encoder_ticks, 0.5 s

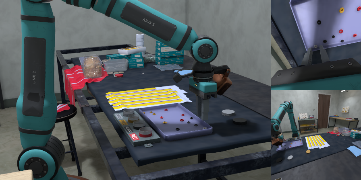R joints 22 2 118 0 61 -18, 582 -213 58, -1 1 -100, 9 100 1, 26. Camera -7 -1170 464, 33 90 -27, 93 -36 -5
2303,2066,3387,2054,2743,1846,26

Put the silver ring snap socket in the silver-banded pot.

2304,2079,3395,2050,2718,1845,26
